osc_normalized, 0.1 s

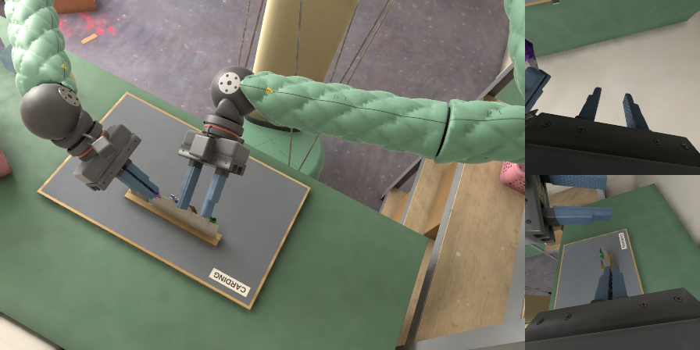R 707 -275 1031, 19 75 -64, 96 -28 -4, 3. L 745 -182 1091, 91 -12 -40, 32 83 46, 40. Camera 1019 -132 1749, -48 7 -87, -15 97 16

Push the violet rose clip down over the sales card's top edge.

[-0.072, -0.008, -0.029, -0.009, -0.018, -0.008, 1.00, 0.023, 0.080, 0.068, 0.000, 0.000, 0.000, 0.27]
